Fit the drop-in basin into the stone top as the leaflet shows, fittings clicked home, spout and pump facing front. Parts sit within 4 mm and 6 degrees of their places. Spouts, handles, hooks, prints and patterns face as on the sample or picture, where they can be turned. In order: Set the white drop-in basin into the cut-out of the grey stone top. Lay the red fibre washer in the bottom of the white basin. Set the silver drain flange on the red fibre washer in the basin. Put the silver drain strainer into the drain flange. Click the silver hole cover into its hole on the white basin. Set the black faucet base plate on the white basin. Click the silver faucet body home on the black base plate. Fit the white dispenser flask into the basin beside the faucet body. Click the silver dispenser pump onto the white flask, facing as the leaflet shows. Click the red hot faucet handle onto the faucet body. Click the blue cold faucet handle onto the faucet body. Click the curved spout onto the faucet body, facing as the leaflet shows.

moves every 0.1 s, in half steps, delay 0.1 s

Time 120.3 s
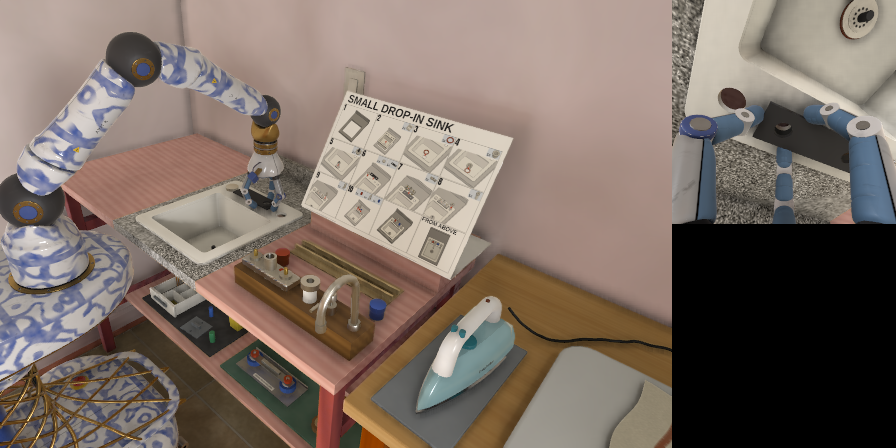C530 R460650525499600502426498567047t500470645i527516646m471517646e406551473

hold
R498500499502502501500
Rt500508498i483494494m517494494
R500500500500500500500t500503499i493498498m507498498
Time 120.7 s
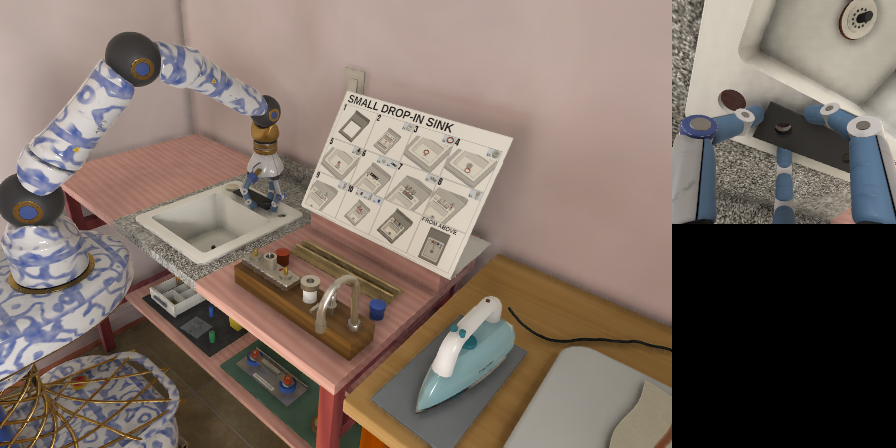C530 R459650524499600502426498568047t500470645i527516646m472517646e406551473

Rt500499500i501500500m499500500
Rt500499500i501500500m499500500
R500500500t500498500i501501500m499500500
Rt500498500i501501500m499501500
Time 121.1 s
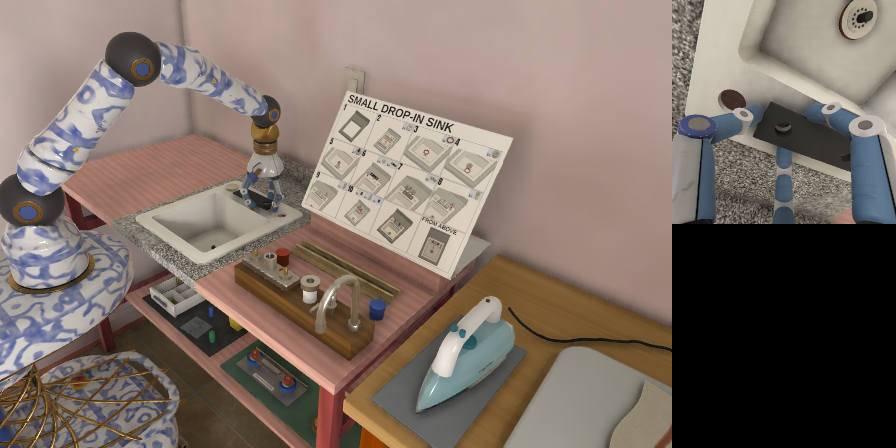C530 R459650524499600502426498568051t500468646i529517646m469518646e406551473

Rt500496500i503502500m498502500
Rt500496500m498502500
Rm499501500
Rt500498500
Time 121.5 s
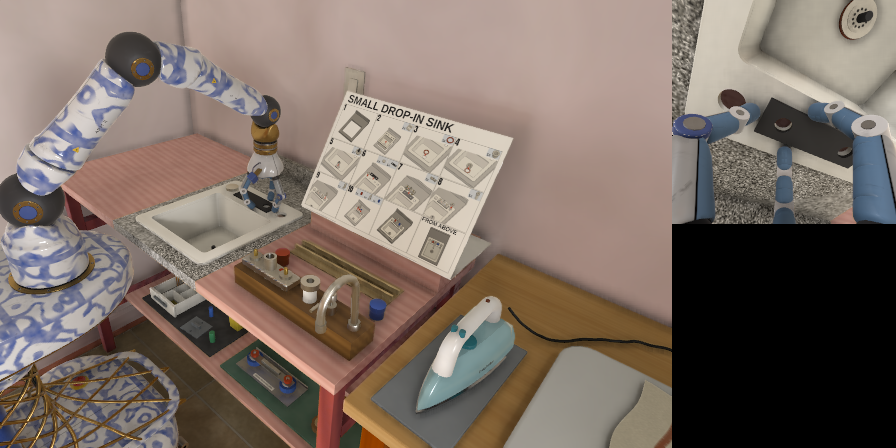C530 R459650524499600502426498568056t500465646i531518646m468519646e406551473

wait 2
R500476500t500503501i497498500m504497500
R501450496501502498500t500509501i492495500m508494500
R501430480505506491500t500502500i496497499m504497499
R505424460507508485500t500508498i488493497m512493497
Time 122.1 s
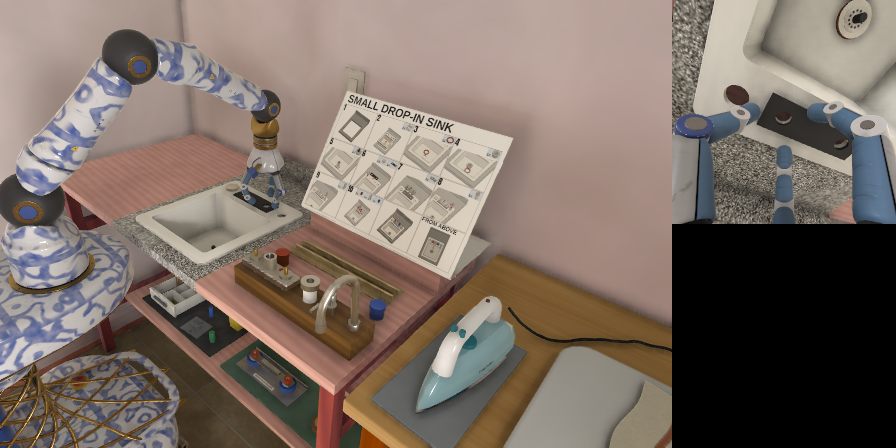C530 R459646524499600502427498568055t500465646i530518646m469518646e405549472

R506430434511512478500t500503500i498499500m502499500
R510444414514514475500i499499502m502499502
R512460403512516474500t500499501i501500501m500500501
R515472397510518477500t500507498i491495497m510495497
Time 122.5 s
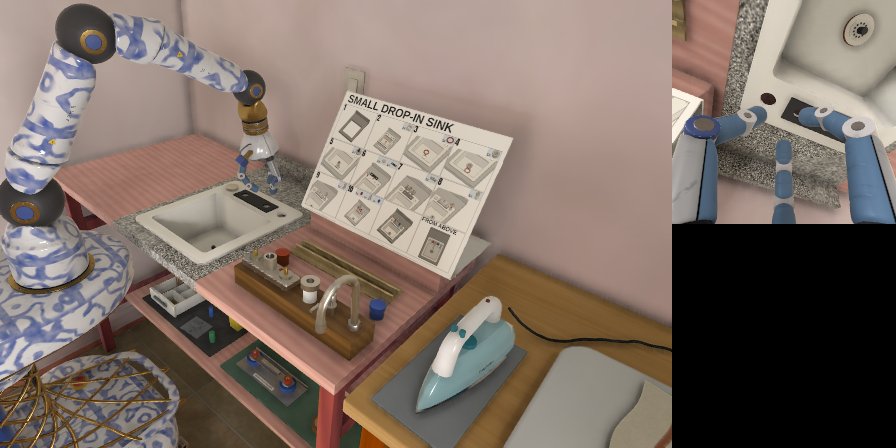C530 R461630511515598510433503574039t500472646i523513646m476513646e390538461

R513480395504518483500t500501500i498499500m502499500
R513484395502518489500t500505499i494497498m506497498
R516490395498520496500t500498502i505503502m495503502
R517492394495520506500t500498501
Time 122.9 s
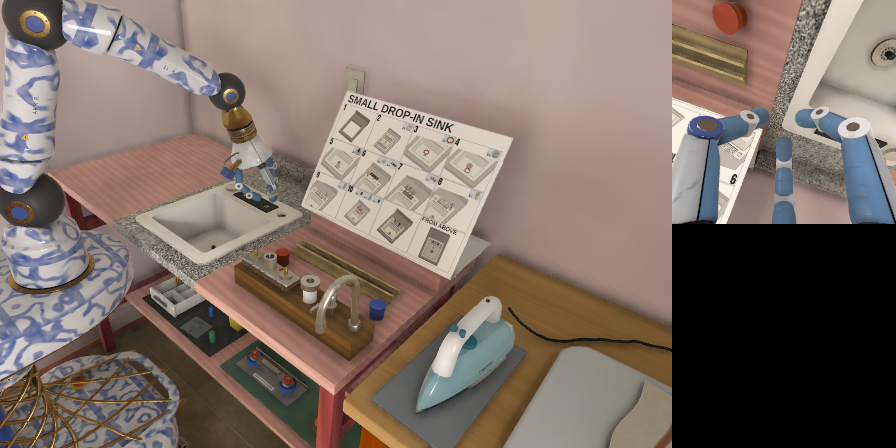C530 R465625492530595512443507582030t500475646i519511645m481511645e377533454

R519492395493520515500
R519492395493520520500
R519494395492518528500
R520494396492516530500
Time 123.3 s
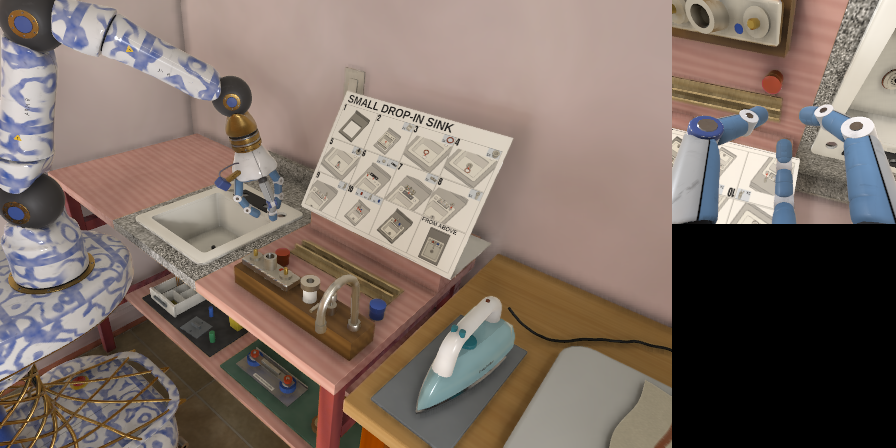C530 R469623466523597505456506590037t500473647i523513647m477513647e379533450

R521496402495512527500
R517498409499510523500
R512506431500508516500
R508512457499504507500
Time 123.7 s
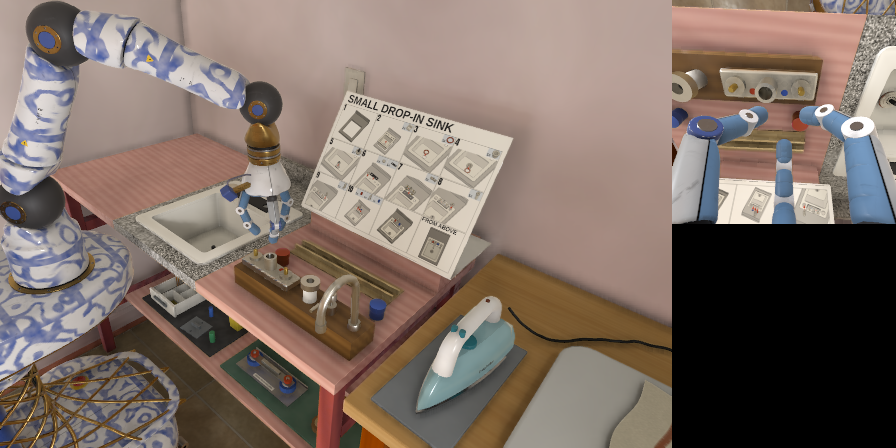C530 R472623445504600501464501593038t500473647i523514647m477514647e392538446

R504508480499502502500
R501502493
hold
hold
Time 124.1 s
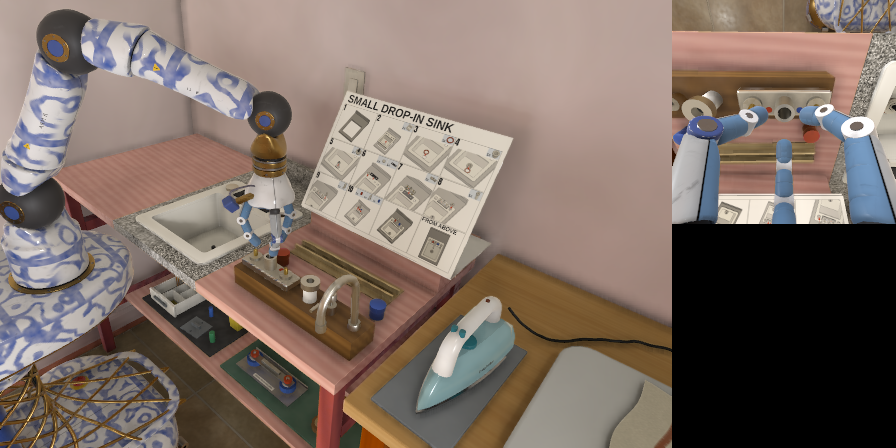C530 R473624438500600500466500594038t500473647i523514647m477514647e395540444

R500516500
R500532500
R500540500500502500500
R500540500
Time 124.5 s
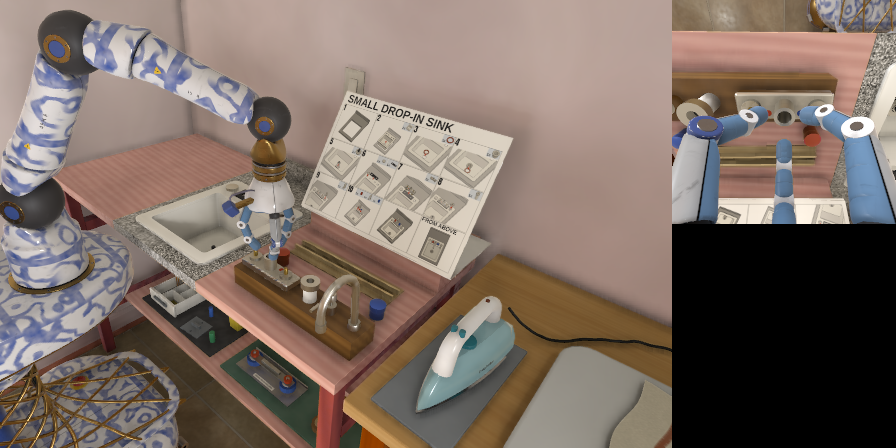C530 R473628438500600500466500594038t500473647i523514647m477514647e396540444

R500536500
R500528500
R500514500
hold
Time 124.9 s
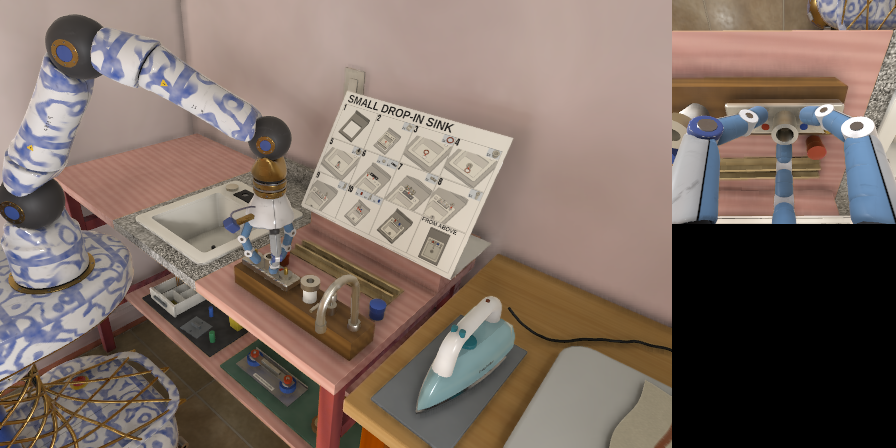C530 R473635438500600500467500594038t500473647i523514647m477514647e398541444

hold
Rt500503500i498499500m503498500
Rt500505500i496497500m505497500
Rt500505500
Rt500505500i496497500m505497500
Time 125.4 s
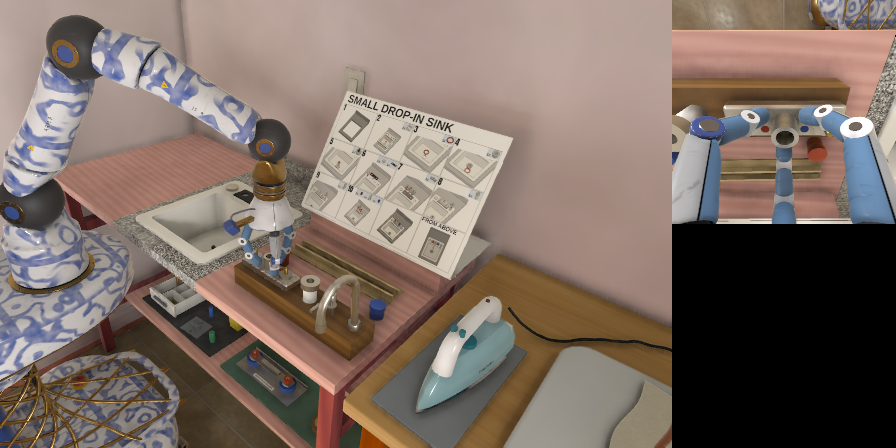C530 R473636438500600500467500594033t500476647i522513647m479512647e398542444

Rt500505500i496498500m505497500
Rt500505500i495498500m505497500
Rt500505500i495498500m500500499
Rt500505498i493496497m508495496
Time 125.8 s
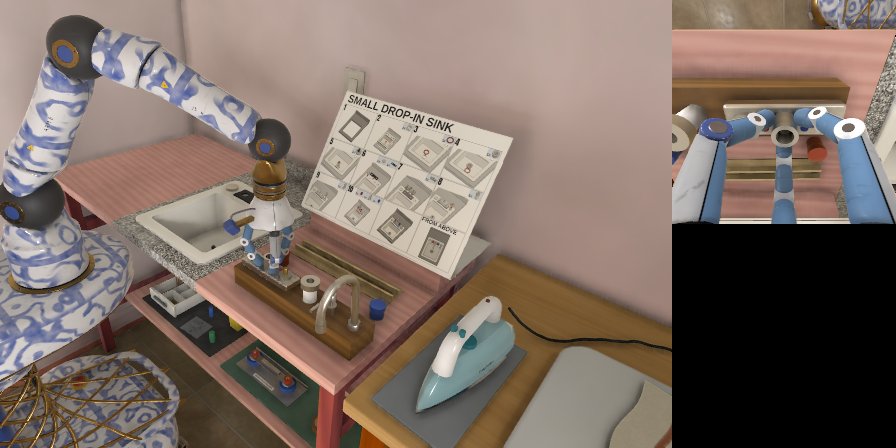C530 R473636438500600500467500594023t500481647i518510647m483510648e398541444

Rt500513493i483490490m519489489
Rt500520488i474484481m529484481
Rt500522487i472484480m530484479
hold
hold
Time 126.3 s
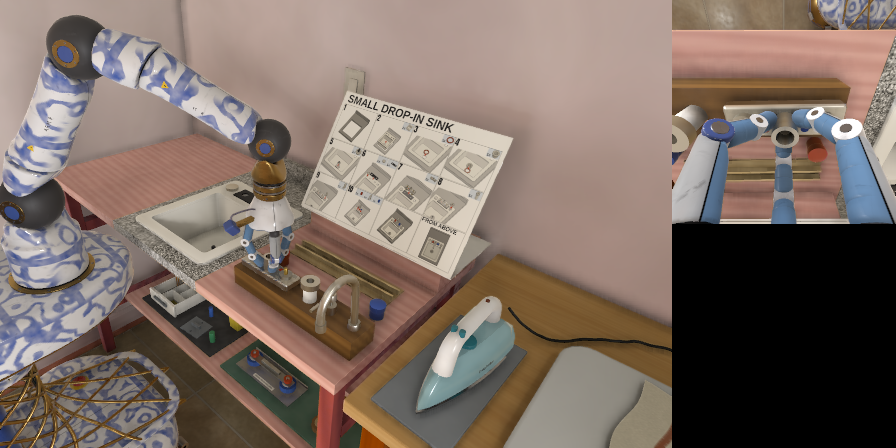C530 R473636438500600500467500594019t500484646i516509646m484509646e398542444

R500478500t500520488
R499456502
R496438507500506500500
R496434517498512499500
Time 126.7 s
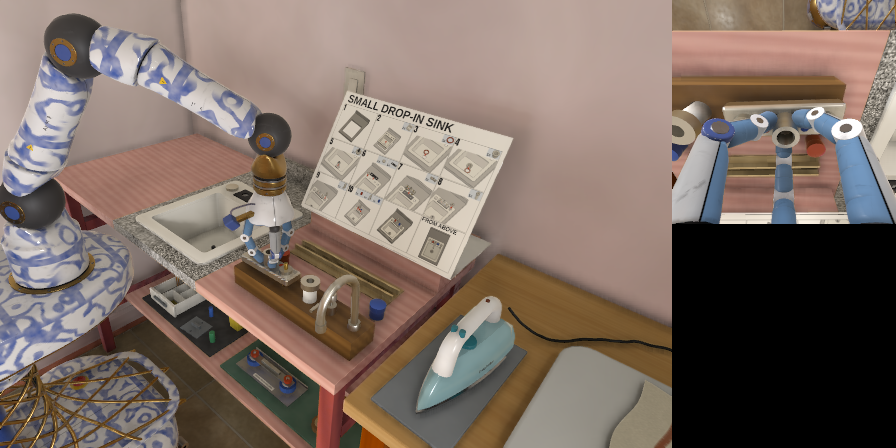C530 R473632439500600500467500594019t500484646i516509646m484509646e397541444

R493452533500522494500
R488470548501530490500
R488482551502534489500
R487488549505536488500
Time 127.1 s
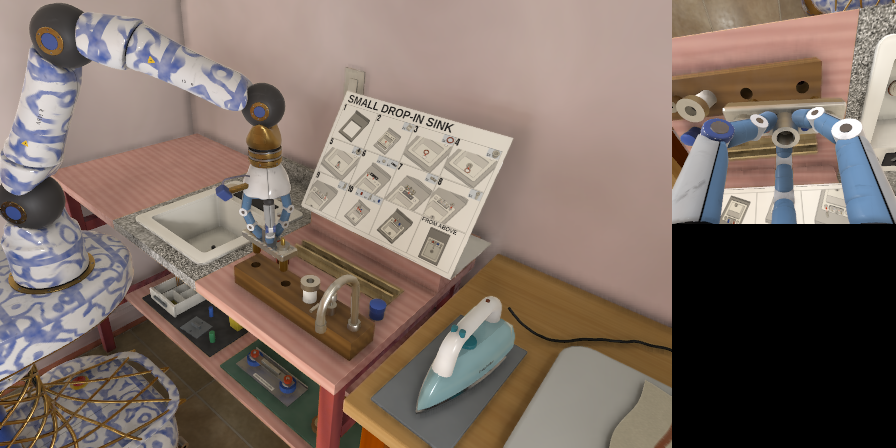C530 R472622445504600500482501598019t500484645i516508646m485509646e390537447

R488494545505536488500t500520489i471486480
R489494541505534488500
R489494538506534490500
R489496538509534489500
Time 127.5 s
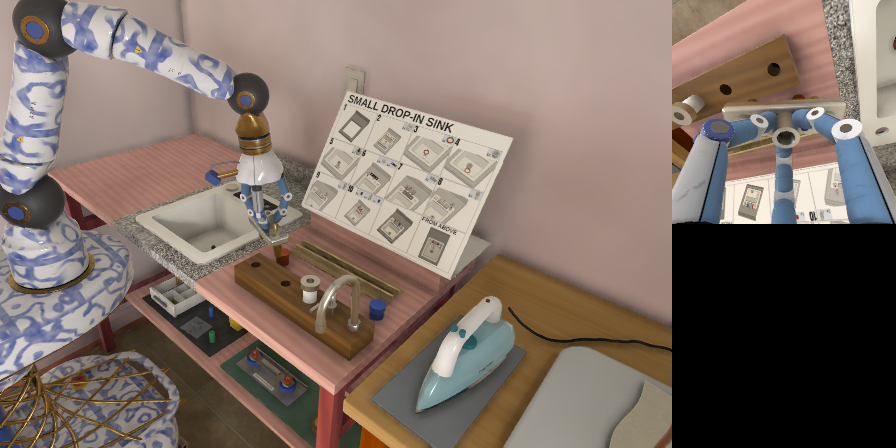C530 R469621455514599500508498600019t500484645i516509646m484509646e383535450

R489496538511534491500
R490494536511534491500
R491496535509534492500
R491496535511534493500
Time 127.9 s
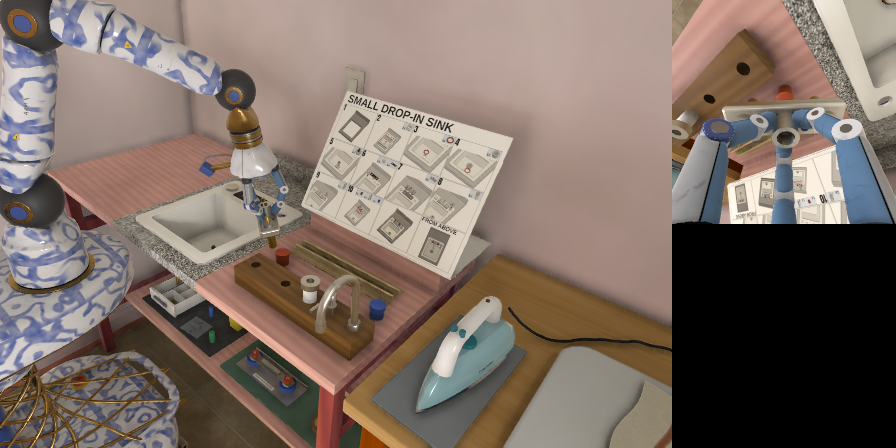C530 R468620462520598503530491595019t500484645i516509646m484509646e378533451

R491496535514534493500
R490496533514534493500
R491496532514534496500
R491498532514534496500
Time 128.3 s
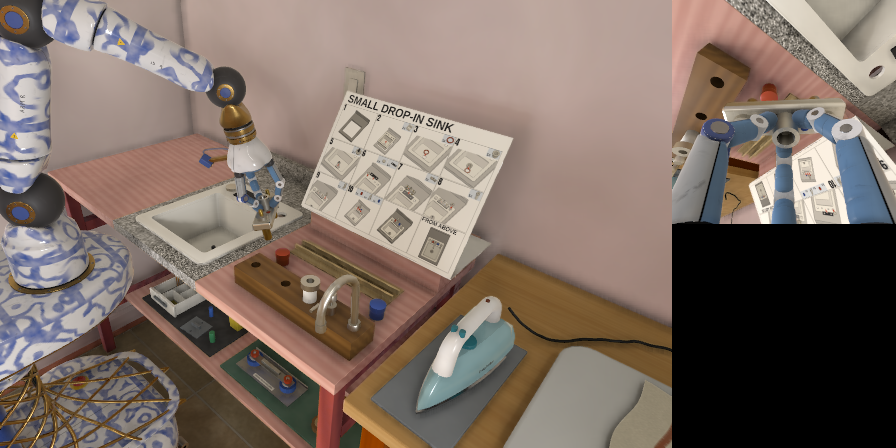C530 R466620471527596505555480581019t500484645i516509646m484509646e374532452

R492498530515534497500
R491496532514534499500
R491496532513534500500
R491498532514534502500
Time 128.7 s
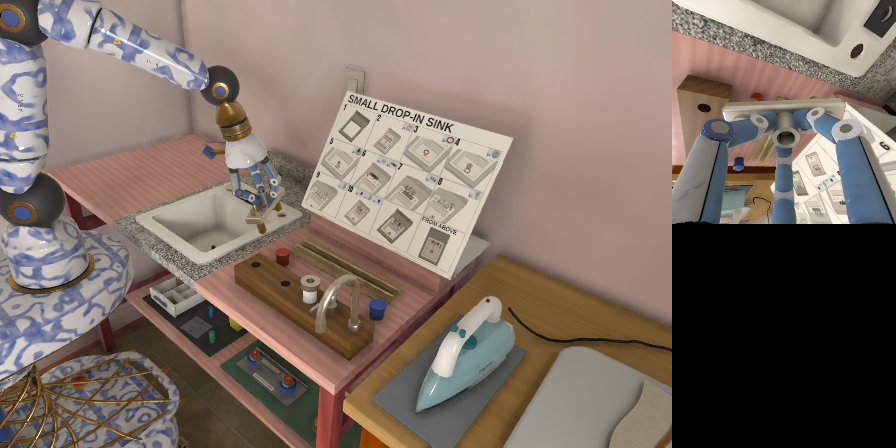C530 R464620478530595508573471562019t500484645i516509646m484509646e371532453

R492498530516534500500
R494498529514532502500
R494496519509518502500
R498498506504506501500
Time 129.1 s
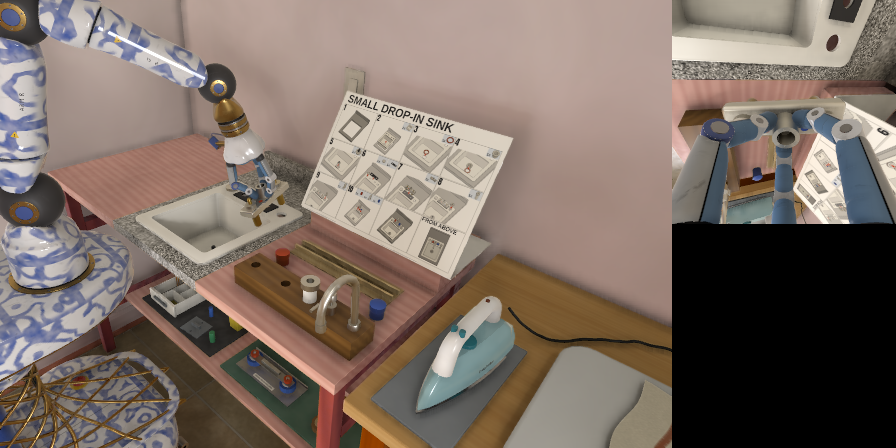C530 R462620484532594510586467538019t500484645i516509646m484509646e371532453

hold
hold
R497496513504514501500
R494496526510528503500t500519489i471486479m530485479
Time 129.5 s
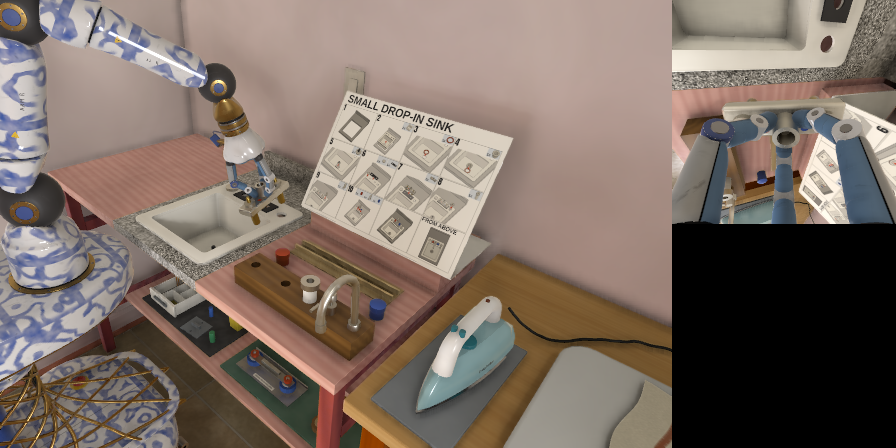C530 R462620485531594511587467535019t500484645i516509646m484509646e371532454

R493498533513534506500
R492498530513534506500
R492498530513534506500
R492498530512534508500
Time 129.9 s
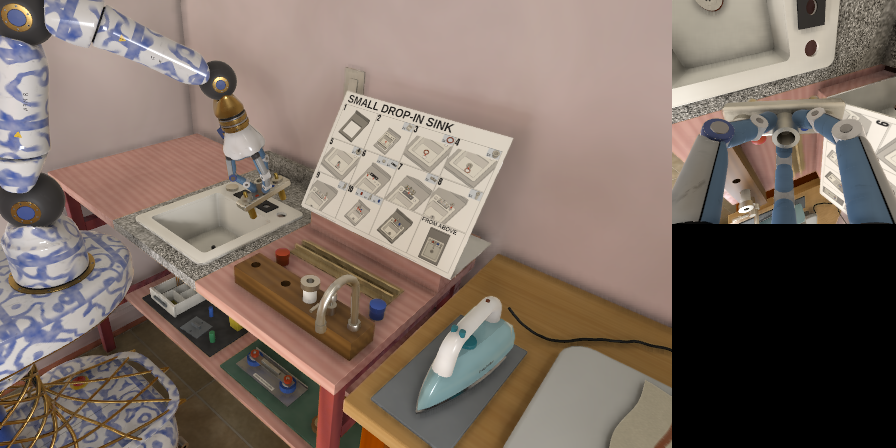C530 R461620491530595512594468515019t500484645i516509646m484509646e371532455

R494498532511534509500
R493498533511534509500
R493498533511534509500
R491498532509534511500
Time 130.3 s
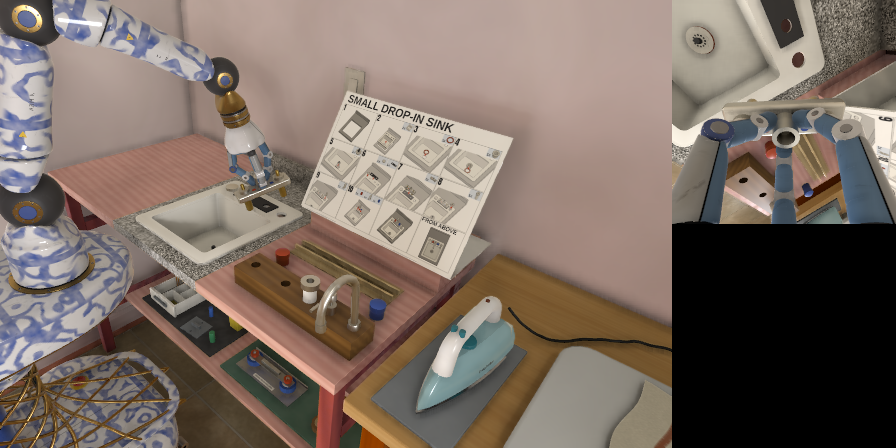C530 R459620498527595513596475485019t500484645i516509646m484509646e373532457

R493498533508534512500
R493500533508534512500
R494500534507534511500
R493500533504534511500
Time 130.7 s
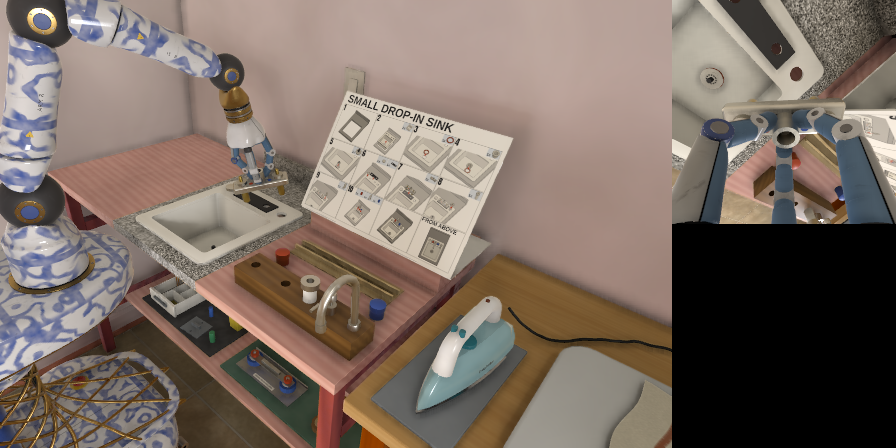C530 R458620506522597512590485459019t500484645i516509646m484509646e377533460

R493500536502534513500
R493502536502534513500
R492502538502534513500t500519490i470487479
R492502538500534513500
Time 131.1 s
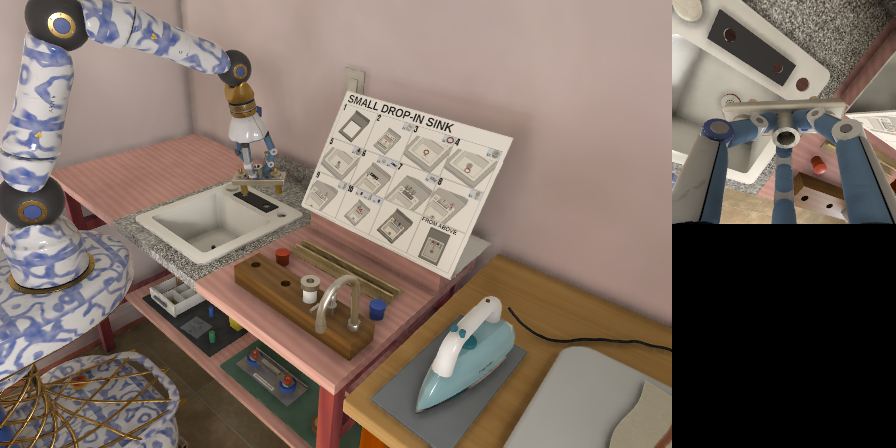C530 R456621513516598510578494437019t500484645i516509646m484509646e381535464

R492504540497534513500
R492506543498534511500
R492510543498534511500
R491514545495534512500e530524533
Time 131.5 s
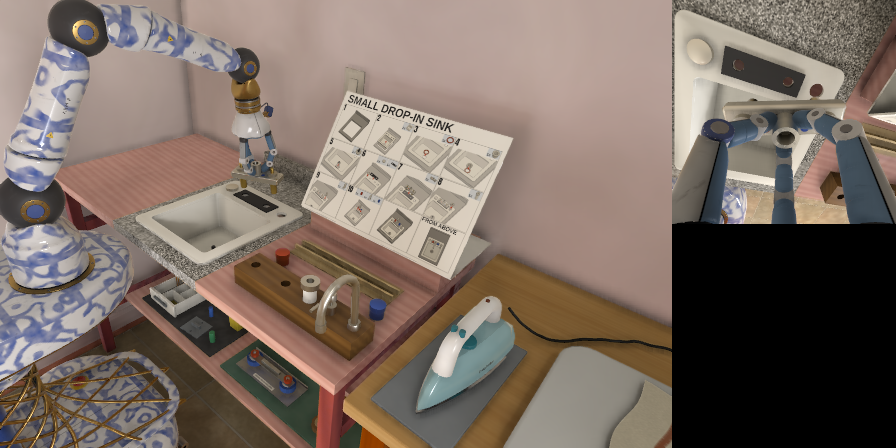C530 R454622522508600505559500419019t500484645i516509646m484509646e386539471

R492520543494532510500m530486480
R493526536495530506500
R493532523497522503500
R497534510499512502500
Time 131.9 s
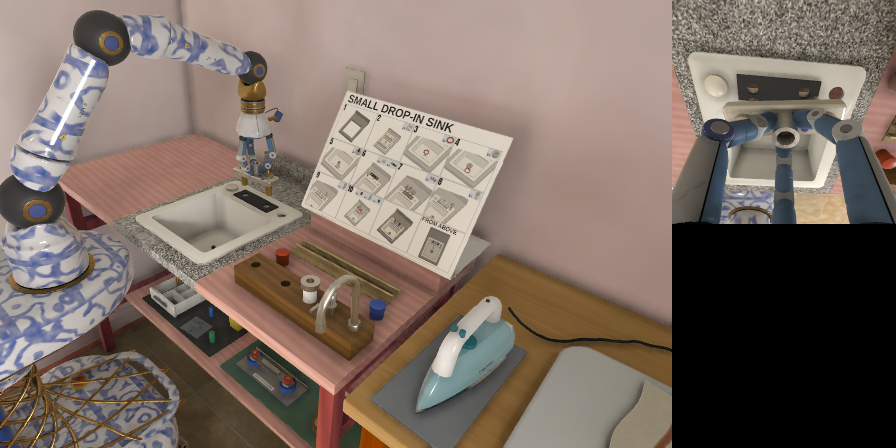C530 R452627531501600500538500408019t500484645i516509646m484509647e392544479

R499522504
hold
hold
R500496497
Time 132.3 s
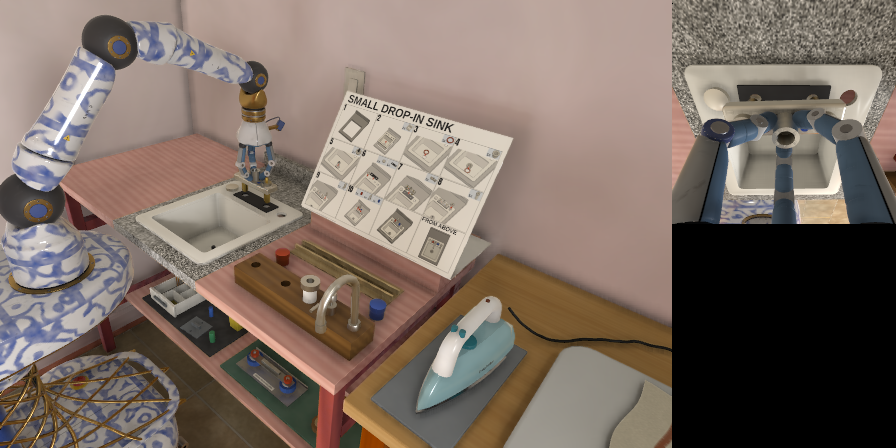C530 R451633533500600499533499406019t500484645i516509646m484509647e393546481

R500498497500502500500
R500502500
R499506504498504499500
R499508504497504500500
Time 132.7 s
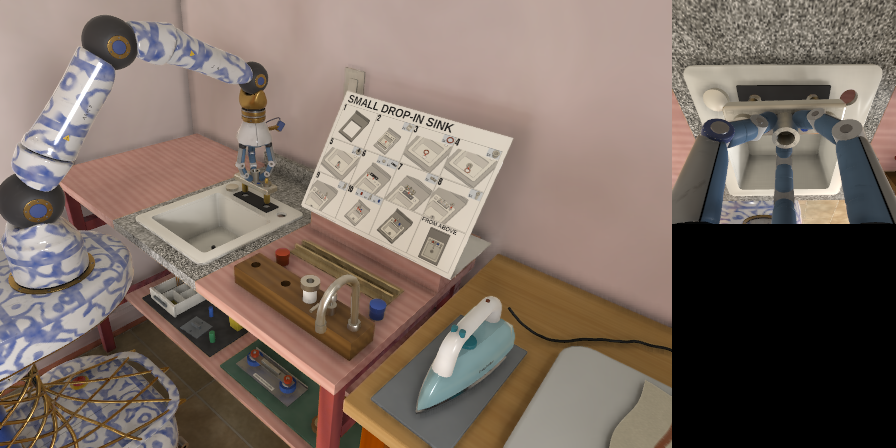C530 R451633533500600499532499405019t500484645i516509646m484509647e393546481

R499508502
R500508500
R498506499
R498508499
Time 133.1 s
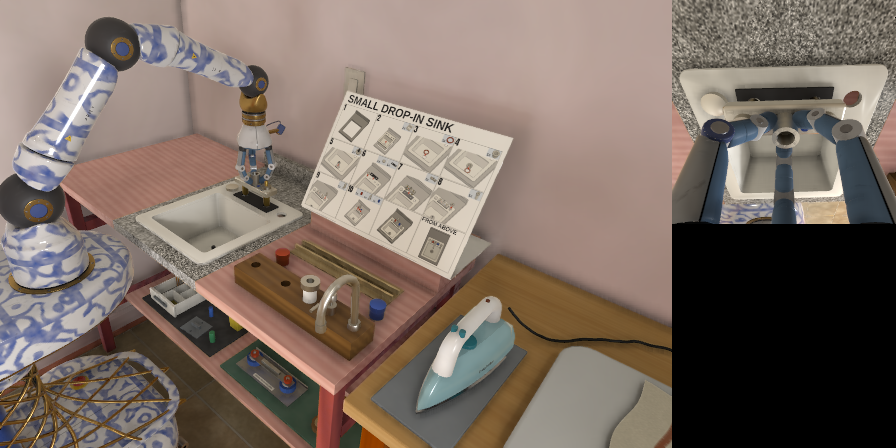C530 R451635533500600498531498405019t500484645i516509646m484509647e394547482

R500508500
R500508500
R500508500
R500508500
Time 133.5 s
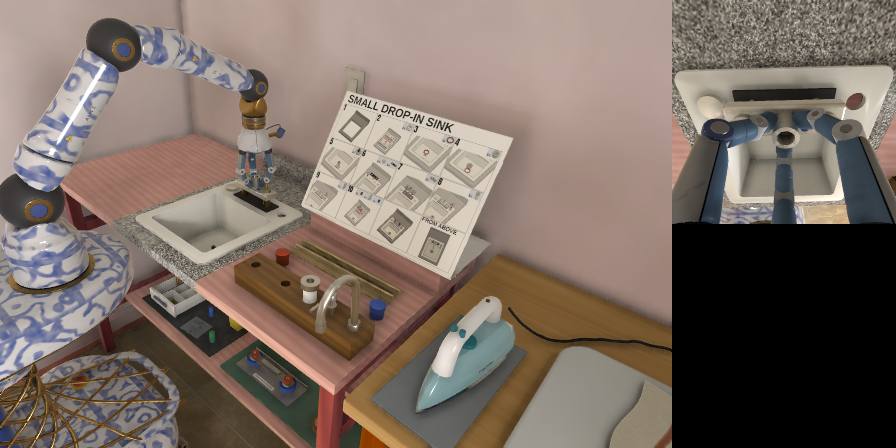C530 R451637533500600498531498405019t500484645i516509646m484509647e394547483

R500504500
hold
Ri470486478m531487479
hold
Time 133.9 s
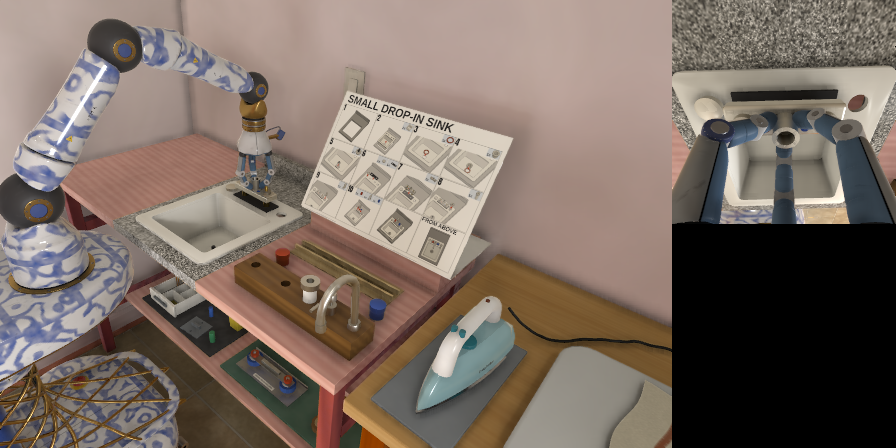C530 R451639533500600498531498405019t500484645i516509646m484509647e395548483

R500498500
R500506500
R500514500
R500516500
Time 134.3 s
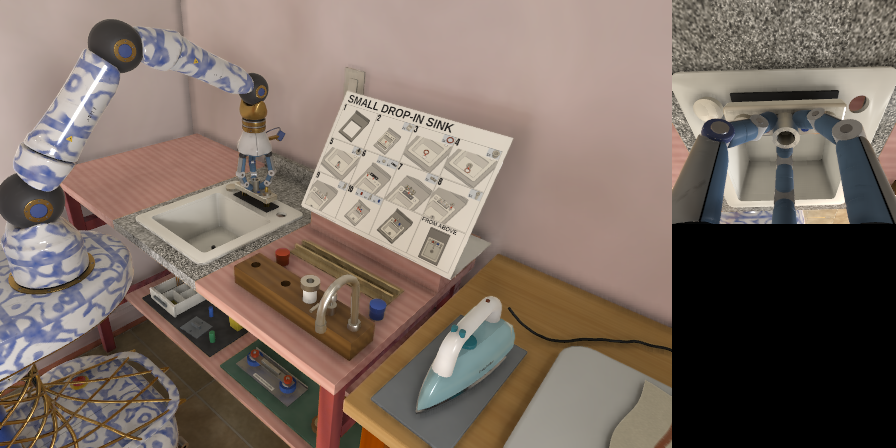C530 R451640533500600498531498405019t500484645i516509646m485510646e395548483

R500516497
R500514497
R500512500
R500512500
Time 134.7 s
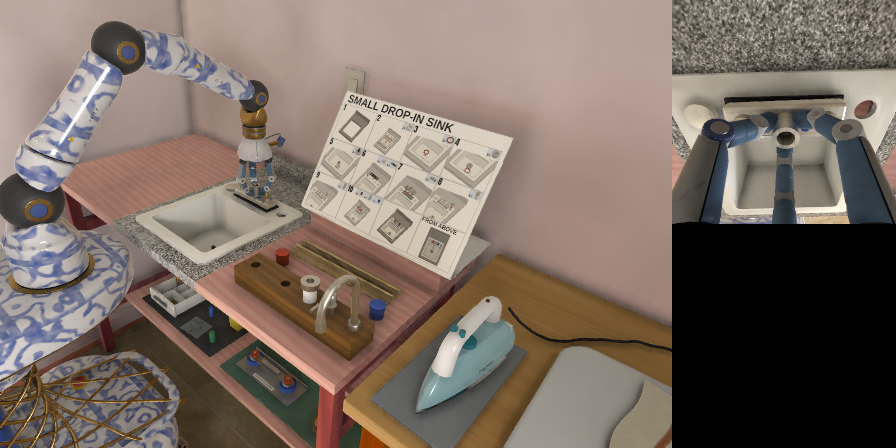C530 R451644533500600498531498405019t500484645i516509646m485510646e396549484

R500518500
R500524500
R500528500t500520488i473484481m528483480
hold
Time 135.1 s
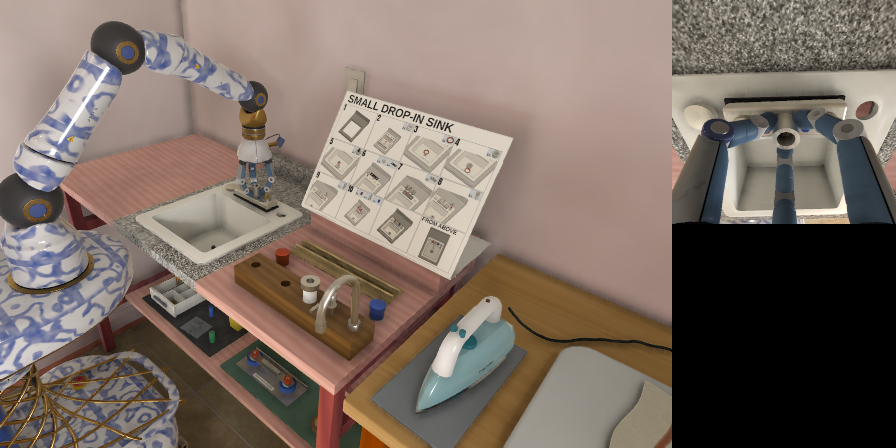C530 R451644533500600499531499405019t500484645i516509645m485510646e396549484

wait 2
R502514501
R502504501t500515492i479488487m522487487
R500502500t500505498i492496497m508495497
R500502500t500499500i500501500m500501500
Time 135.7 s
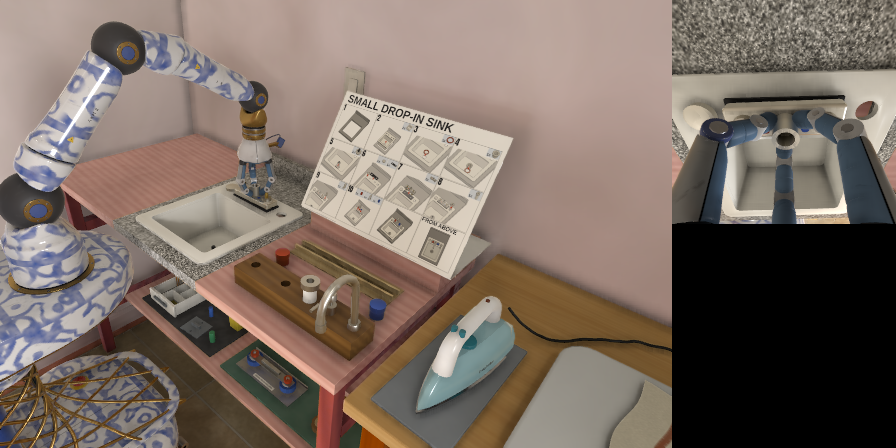C530 R451644533500600498531498405019t500484645i516509645m484509646e396549484

Rt500499500i501501500m500501500
Rt500499500i501501500m499501500
Rt500498500i502501500m499501500
Rt500497500i503502500m498502500
R500502500t500496500m497502500
hold
Ri502501500m498502500
Rt500498500
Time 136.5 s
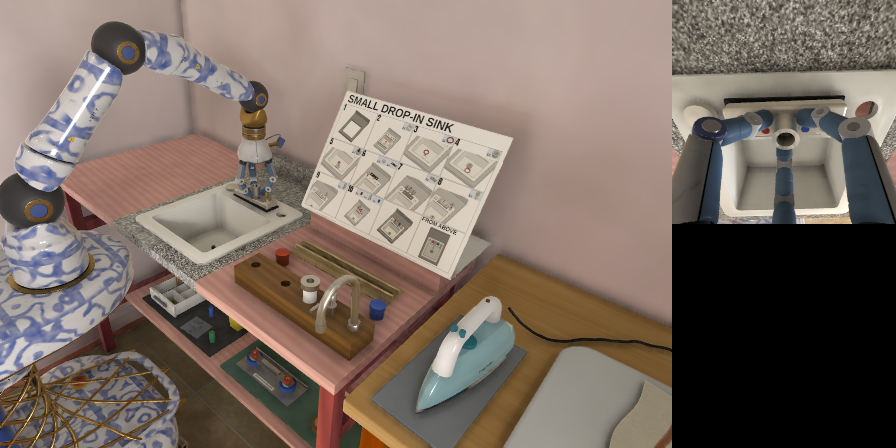C530 R451644533500600498531498405029t500479645i520511645m480512646e396549484

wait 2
Rm500499500
Rt500495502i502502502m499500501
R500496500t500497502i500501501m501499500
R500478500t500496502i502501501m499500500
R503454497t500495500i504502500m496502500
R508438481503498497500t500494500i506503500m493503500
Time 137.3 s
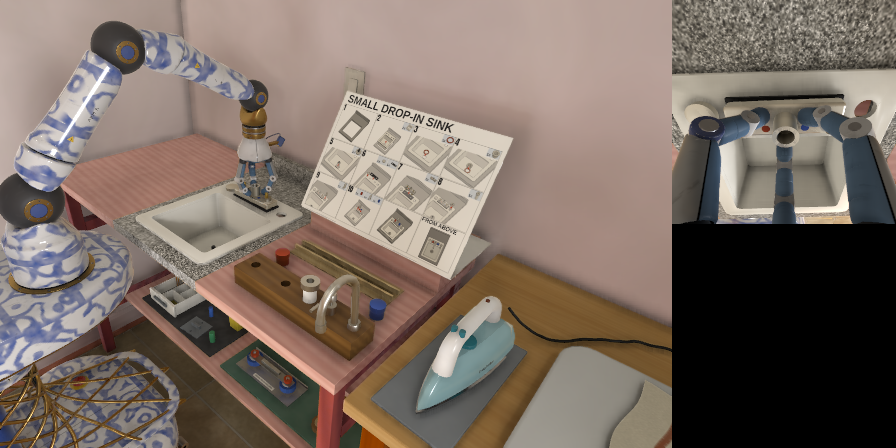C530 R451643533500600498531498405033t500475646i521512646m480512646e395548484

R514438459505498494500
R523448433510496488500m496502501
R529462414511494484500
R532474404510494479500
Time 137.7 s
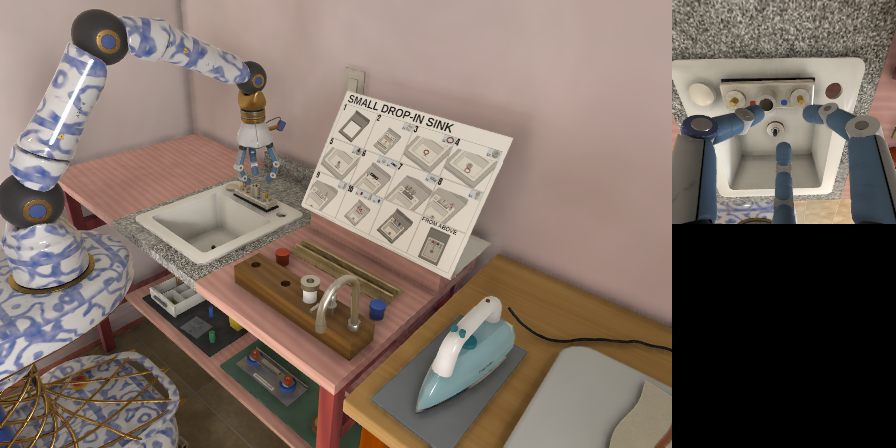C530 R454630525505600503532501405046t500469646i527515646m473515646e390542476

R534482402508494478500
R535488401505494478500
R534490402503494479500
R535492404500494482500
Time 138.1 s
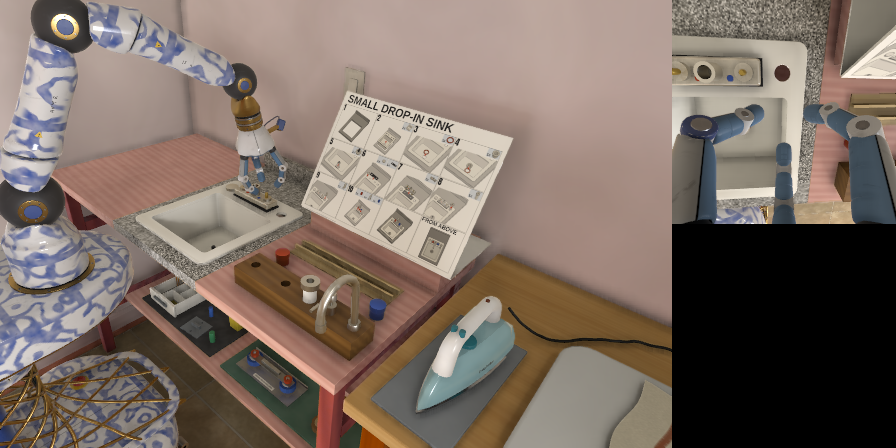C530 R462626504521597510537502407047t500469646i527515646m472516647e382535463

R535492404496494483500
R536496402492494488500
R536496402491492492500
R538498403490494499500
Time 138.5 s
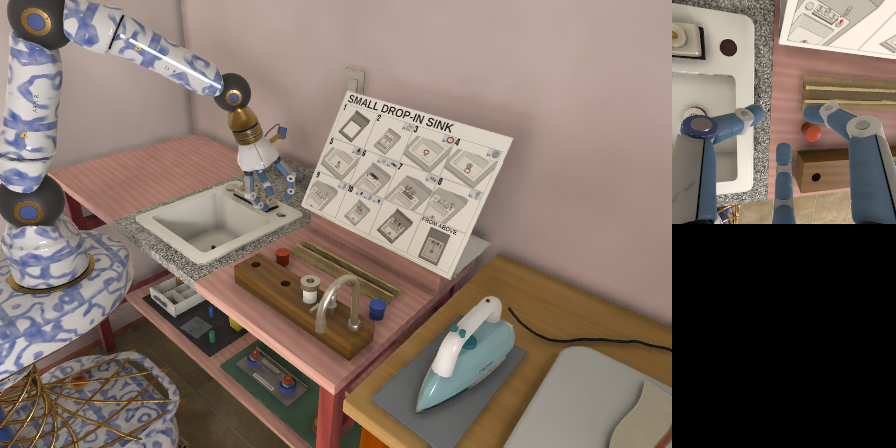C530 R470624483532594510541495409047t500469646i527515646m472516647e378533457

R538496403488494505500
R538496403488494511500
R538496403488494514500
R539498402490494518500e565524479
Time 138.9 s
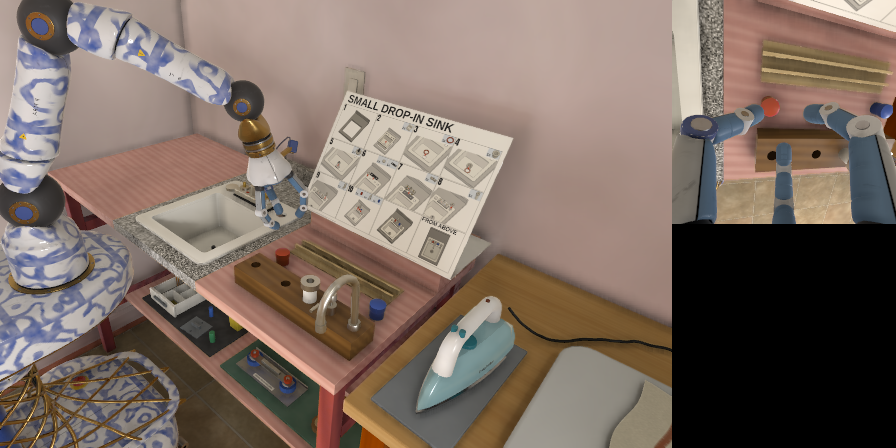C530 R477623464530595505546490412047t500469646i527515646m472516647e384535454

R539498402492494522500
R539498402495494525500
R539498405498494524500
R538498409500496521500
